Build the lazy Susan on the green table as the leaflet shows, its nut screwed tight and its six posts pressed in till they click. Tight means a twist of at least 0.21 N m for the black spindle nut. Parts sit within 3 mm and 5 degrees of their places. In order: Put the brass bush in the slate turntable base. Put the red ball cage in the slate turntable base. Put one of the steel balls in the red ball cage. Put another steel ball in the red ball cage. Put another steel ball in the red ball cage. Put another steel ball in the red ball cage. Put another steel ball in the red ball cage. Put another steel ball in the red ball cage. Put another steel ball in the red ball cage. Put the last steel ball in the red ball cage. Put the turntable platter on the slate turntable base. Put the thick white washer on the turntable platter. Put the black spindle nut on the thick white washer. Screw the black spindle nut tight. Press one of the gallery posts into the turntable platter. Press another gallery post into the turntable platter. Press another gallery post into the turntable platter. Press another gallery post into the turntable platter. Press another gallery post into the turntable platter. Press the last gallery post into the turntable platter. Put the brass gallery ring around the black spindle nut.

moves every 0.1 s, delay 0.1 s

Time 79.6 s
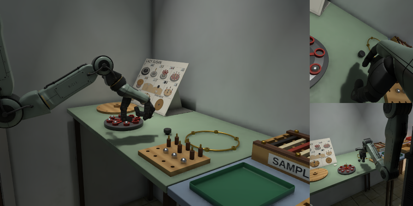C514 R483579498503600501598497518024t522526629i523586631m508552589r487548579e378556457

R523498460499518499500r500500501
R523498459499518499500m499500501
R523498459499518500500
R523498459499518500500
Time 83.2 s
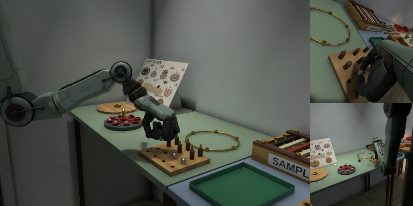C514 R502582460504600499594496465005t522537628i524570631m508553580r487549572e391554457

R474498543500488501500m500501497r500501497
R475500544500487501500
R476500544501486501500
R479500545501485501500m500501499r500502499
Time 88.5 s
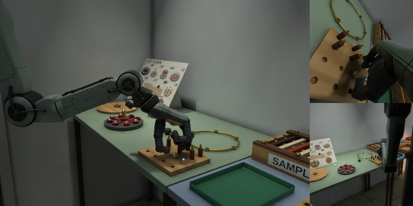C514 R515587443514594469595497532017t522530629i523581631m508552589r487549580e396553453

R500507500t500502500i500495500
R500503500t500502500i500495500
Rt500503500i501495500
Rt500504500i501495500
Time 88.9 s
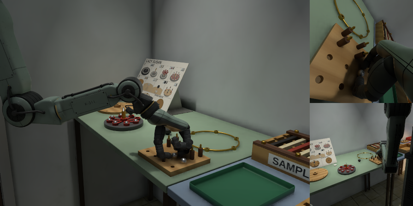C514 R515591443514594469595497532011t522534629i524575631m508552589r487549580e395553453

Rt500504500i501495500
Rt500499500i500495500
Rt500499500i500499500
Rt500502499i500498499m500500499r500500499
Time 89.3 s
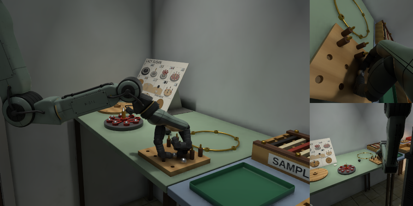C514 R515591443514594469595497533006t522536629i524570631m508552589r487549580e395553453

Rt501505498i501497498m500500496r500500496
R499500500
R500494500t501505498i501496498m500500496r500500496
R500486500t500504499i500496499m500500496r500500497
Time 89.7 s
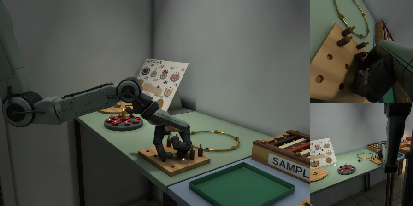C514 R515591443514594469595497532005t522537628i525570630m508552586r487549576e395553453

R500477502t500502499i500497499m500500496r500500497
R498472505m500500497r500501497
R494475518500499500500t500502499m500501499
R489482531501498501500r500501500
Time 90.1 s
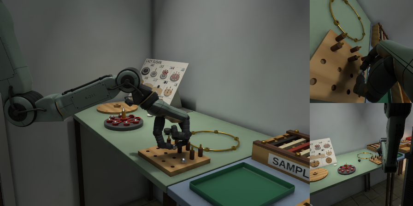C514 R514580445515594469594496533005t522537629i524570631m508552581r487549572e397553453

R485491541502498502500
R484497547503498502500t500503499
R484500548504496503500i501496498m500500499r500500499
R484501547506495503500m500500498r500501498
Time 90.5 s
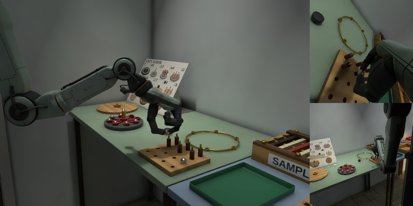C514 R508577461514595471594497535005t522537629i524570631m508553581r487550572e394553456

R483502547506495503500t500504498i501495498m500500497r500501497
R483501548506495503500m500500497r500501497
R483501548506495503500m500501497
R484502547506495503500
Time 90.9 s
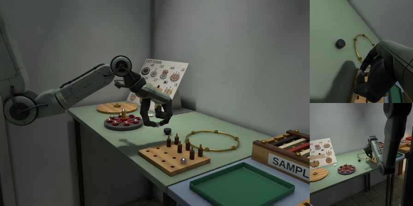C514 R500578485511598481590498543005t522537629i524570631m508553578r487551569e391554460

R484502547506495503500
R484502547507495504500
R484502548507494504500
R484501548506494503500
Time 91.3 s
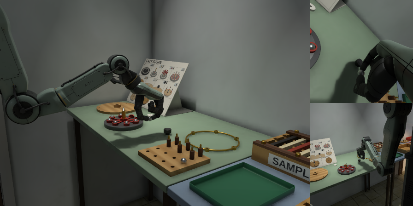C514 R493579507508599490587498549006t522537629i524570631m508554576r487551568e391554463

R484501547506495502500
R483502547506496503500
R483504547505496503500
R485506546504497502500
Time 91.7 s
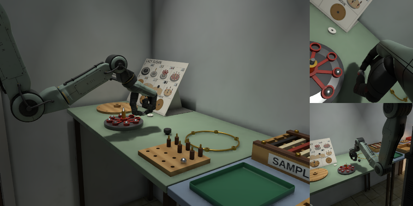C514 R486579526505600498584497555006t522537629i524570631m508554576r487551568e392553466

R487512538503498501500
R490517527
R495517513
R499514504
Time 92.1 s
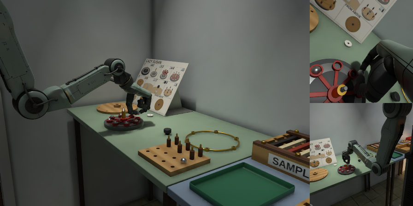C514 R481585543503600501582497557006t522537629i524570631m508554576r487551568e392553471

R501509499t501503499i501496498
R500503499t500502499i500497498m500500501r500500501
Rm500499503r500499502
Rm500499504r500499503
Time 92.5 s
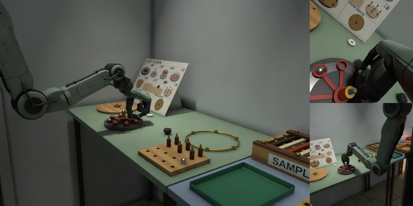C514 R480588544503600502582497557006t522537629i524570631m508554577r487551569e391553470

Rt500501500i500498499
Ri500499500m500501499r500500499
Rt500499500i500501500m500501497r500501498
R500499500
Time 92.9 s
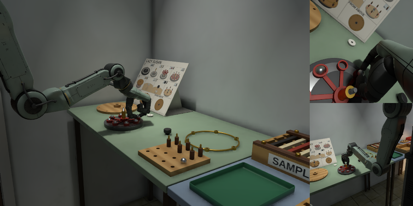C514 R480588544503600502582497557006t522537629i524570631m508553580r487550571e391553470

R500498500t500499500
R500493500t500498500i500502500m500500501r500500501
R501487497t500496500i499507500m500499506r500498505
R506483485500501500500t500493501i498510500m500500507r500499506
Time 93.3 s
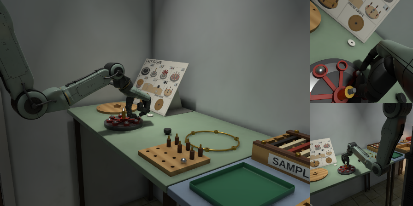C514 R480586544503600502582497557009t522535629i524572631m508554578r487551570e392553470

R511482471500502500500t500491502i498511500m500500507r500499506
R515487460500504500500t500493500i499508500m500499506r500499505
R518493452500506500500t500498499m500499505r500499504
R519497449500509500500
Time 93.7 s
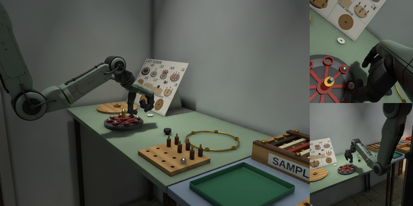C514 R486580530503600502584496553024t522525630i522585631m508553587r487549578e391553466

R519498450499511500500
R519499450499512500500r500500501
R519499449499513500500
R519498449499513500500
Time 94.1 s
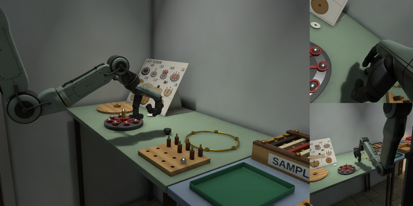C514 R493579510504600502591496541024t522526629i522586631m508553589r487549579e391554462

R519498450499513500500
R519498450499513500500
R520498449499512500500
R520498449499512500500
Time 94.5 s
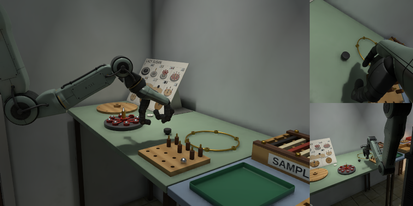C514 R502578484503600501598497520024t522526629i522586631m508553589r487549580e394554458

R519498449499513500500
R519498450499513499500
R519498450499512499500
R519498450499511500500
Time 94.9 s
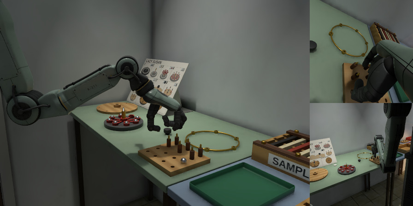C514 R510577462503600501600497501024t522526629i522586631m508553589r487549580e399552454

R519498450499510500500
R518503452499507500500
R516507458499504499500
R511510472499503499500
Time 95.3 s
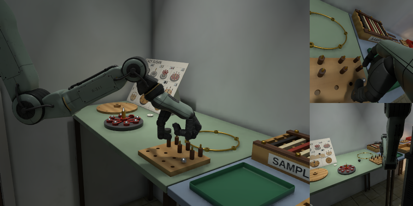C514 R517578442503600500599497489024t522526629i522586631m508553589r487549580e405550450

R505512487
R502508497
hold
hold
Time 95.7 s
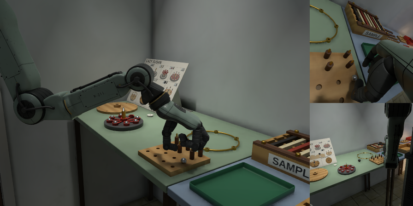C514 R520582434503600500599497487024t522526629i522586631m508553589r487549580e407550448

hold
R500508500t500502500i500498500
R500516500t500505500i500495500
R499520500i501495500
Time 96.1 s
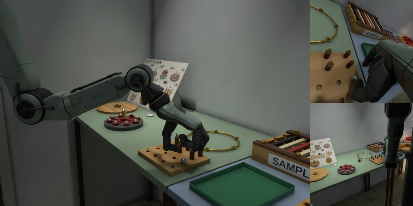C514 R520584434503600499599496487022t522527629i522585631m508553589r487549580e406550448

R499520500t500504500i501495500
R500514500i501495500
R500507500t500502500i500495500
R500503501t500502500i500495500
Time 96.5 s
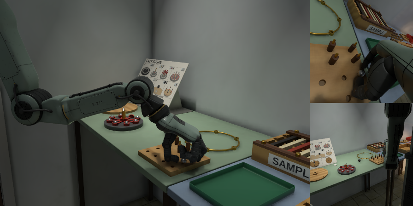C514 R520591434503600499599497487014t522532629i523579631m508553589r487549580e404550449

Rt500503500i500495500
Rt500504500i501495500
Rt500504500i501495500
Rt500504500i501495500
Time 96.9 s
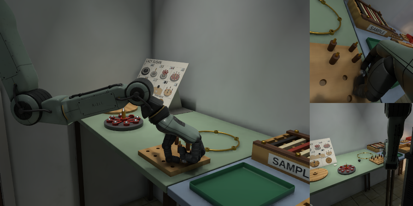C514 R520592434504600499599496487008t522535629i524572631m508553589r487549580e404550449

Rt500500499i500499499
Rt500502498i500497498m500500498r500500498
Rt501503497m500500496r500500496
R500499500t501503498
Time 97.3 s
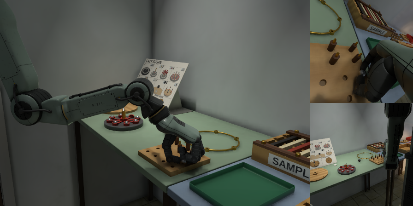C514 R520592434504600499599496487006t522536629i524571631m508553589r487549579e404550449

R500493500t501504499i501495498m500500496r500500496
R500485500m500500496r500500497
R499475502t500503499m500500496r500500497
R497469507m500500496r500501497
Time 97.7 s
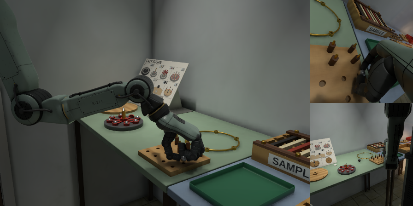C514 R520587434504600499599496487005t523537628i524570631m508553583r487549574e405550449

R491473521500498500500
R485481536500497501500m500500496r500501497
R481488546500496501500
R480493550500494500500m500501497r500501497
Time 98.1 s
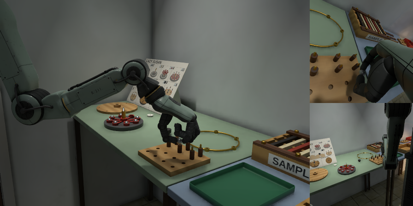C514 R516577446504600499599496490005t523537628i524570631m508553578r487550570e402551452

R479497551500492501500
R479498551501491501500
R479498550501490501500
R479498550501489501500
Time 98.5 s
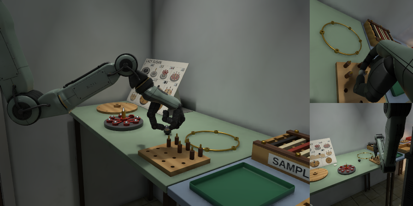C514 R506575468504600499600496502005t523537628i524570631m508554576r487551568e395553457

R480497551501490500500
R479497551501490500500
R479498551500489501500
R479497551500490501500
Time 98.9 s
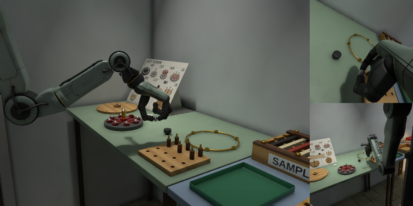C514 R497574491504600500598496517005t523537628i524570631m508554576r487551568e391554460

R480497551501490500500
R480497550501489500500
R479497550501490501500
R479497551501490501500
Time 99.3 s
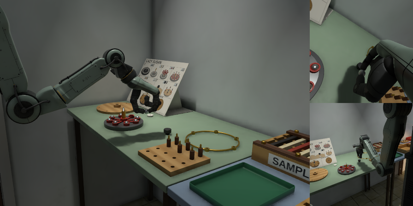C514 R489572513504600500595496532005t523537628i524570631m508554576r487551568e390554465

R480498551501490501500
R480498551501491500500
R479499550501492500500
R479502549501494501500
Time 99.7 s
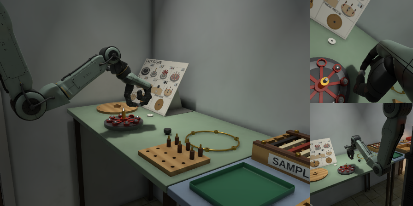C514 R481572533504600500590497544005t523537628i524570631m508554576r487551568e391553469

R482510544501496501500
R486518536501497500500
R492528520
R497533507
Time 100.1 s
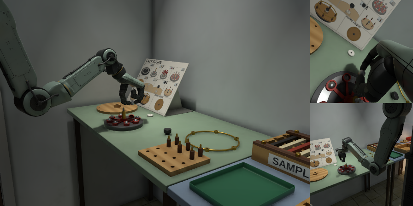C514 R473576552503600501587497550005t523537628i524570631m508554576r487551568e392552476

R499529500
R500520499
R501510499
hold
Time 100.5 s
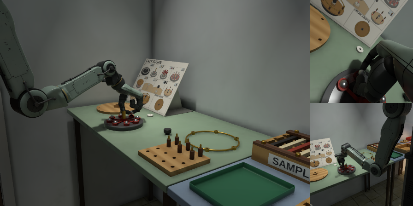C514 R472588554503600501586497550005t523537628i524570631m508554576r487551568e389553474

hold
hold
Rt500501500i501497499
R500499500t500501500i500499500
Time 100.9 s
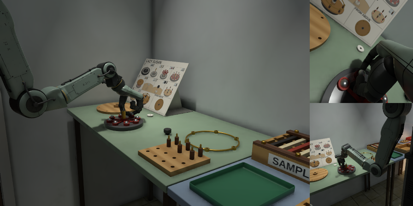C514 R472588554503600502586497550005t523537628i524570631m508554576r487551568e389553473

Rt500499500i500501500
R500499500
R500496500t500499499i500501499
R500493500t500498500i500501500
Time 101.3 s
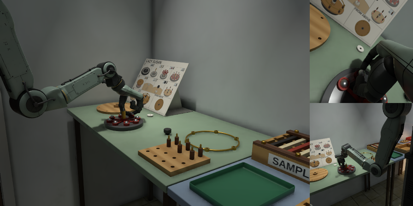C514 R472588554503600502586497550008t523536629i524572631m508554576r487551568e389553473

R500488500t500495500i499506500m500499502r500499502
R500484500t500492502i499510500m500499507r500498506
R500485500t500492501i499511500r500499506
R500490500t500496500i499507500m500500507r500499507
